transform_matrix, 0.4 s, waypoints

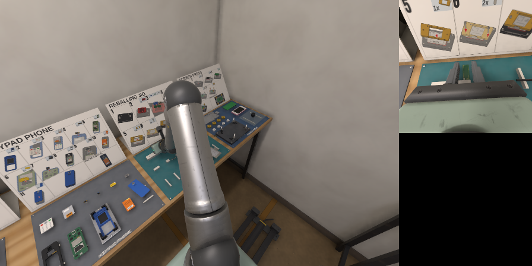R 640 -178 36, 82 0 -57, 1 -100 0, 27. Base. Camera -7 92 707, 54 -51 -67, -69 -72 0
matrix: 0.573 0.005 0.820 0.640 0.007 -1.000 0.002 -0.178 0.820 0.005 -0.573 0.036; gripper: 0.027
base: 0.000 0.000 0.000

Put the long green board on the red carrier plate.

matrix: 0.574 0.005 0.819 0.639 0.006 -1.000 0.002 -0.178 0.819 0.004 -0.574 0.015
